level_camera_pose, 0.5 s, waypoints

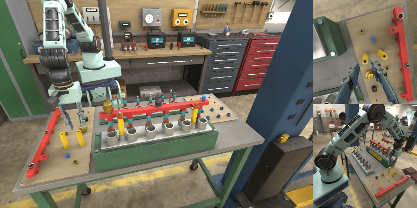R -327 446 528, 0 100 1, -97 0 -26, 36. Base. Camera 567, 1 54 84, 100 -3 0
R418611382500600501403500474036 B500500500

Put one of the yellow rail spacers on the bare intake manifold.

R418623382500600500404500473036
